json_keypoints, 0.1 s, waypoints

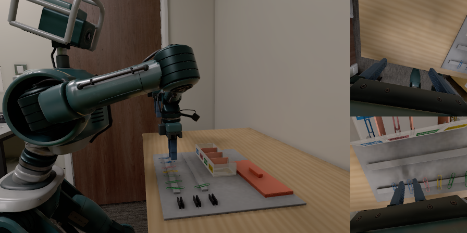R 368 -18 37, 1 -1 -100, 6 -100 1, 22. L 344 282 146, 0 0 -100, 0 -100 0, 110. Base. Camera 258 -800 305, 15 98 -16, 99 -16 -2
{"right": {"points": [366.1, -16.8, 157.4, 366.5, 3.6, 37.3, 369.0, -38.7, 37.6]}, "left": {"points": [344.0, 281.8, 266.3, 343.9, 216.8, 146.3, 343.9, 346.8, 146.3]}, "base": [0.0, 0.0, 0.000]}

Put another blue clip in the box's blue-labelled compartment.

{"right": {"points": [366.2, -16.9, 151.4, 366.5, 3.6, 31.3, 369.0, -38.7, 31.6]}, "left": {"points": [344.3, 282.1, 266.7, 344.3, 217.1, 146.7, 344.3, 347.1, 146.7]}, "base": [0.2, 0.4, 0.000]}
